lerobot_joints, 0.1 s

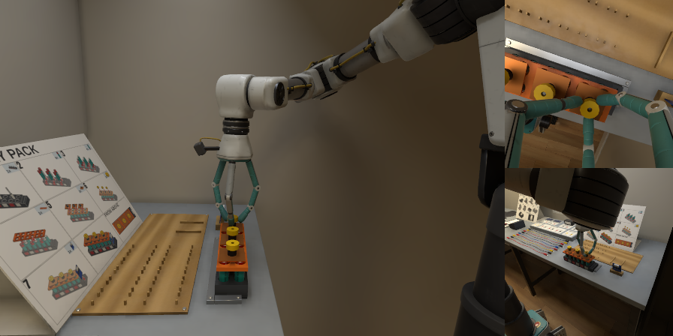R joints 43 72 -69 131 64 -82 159, 397 -316 95, 0 0 -100, -18 -98 0, 23, tips 0 -17 198, 16 9 199, -16 8 199. Torso joints 515. Base. Camera 404 304 351, -8 -98 -21, -100 7 5
{"j1.pos": 43.3, "j2.pos": 71.7, "j3.pos": -68.6, "j4.pos": 130.9, "j5.pos": 64.0, "j6.pos": -81.7, "j7.pos": 158.9, "grip.pos": 13, "thumb_x.pos": 0.0, "thumb_y.pos": -16.9, "thumb_z.pos": 198.2, "index_x.pos": 16.4, "index_y.pos": 9.2, "index_z.pos": 199.5, "middle_x.pos": -15.9, "middle_y.pos": 8.5, "middle_z.pos": 199.3, "t1.pos": 515.1, "forward.pos": 0.0, "left.pos": 0.0, "turn_left.pos": 0.0}

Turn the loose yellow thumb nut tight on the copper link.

{"j1.pos": 46.1, "j2.pos": 72.0, "j3.pos": -71.8, "j4.pos": 130.9, "j5.pos": 64.4, "j6.pos": -80.8, "j7.pos": 124.8, "grip.pos": 15, "thumb_x.pos": 0.0, "thumb_y.pos": -18.2, "thumb_z.pos": 198.1, "index_x.pos": 17.4, "index_y.pos": 8.8, "index_z.pos": 198.9, "middle_x.pos": -16.3, "middle_y.pos": 9.7, "middle_z.pos": 198.4, "t1.pos": 515.1, "forward.pos": 0.1, "left.pos": 0.0, "turn_left.pos": 0.0}
